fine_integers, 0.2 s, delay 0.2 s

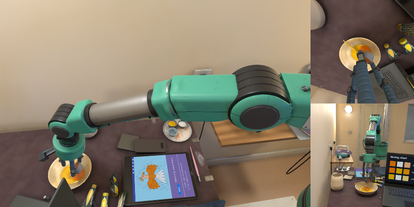R 361 992 84, 6 17 -98, -31 -93 -18, 53. Camera -96 777 880, 68 -15 -72, -16 -99 5
36126,99240,8415,-29256,4783,-432,5253

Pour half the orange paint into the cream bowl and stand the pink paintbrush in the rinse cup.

36005,99004,8229,-27589,4509,-791,4590
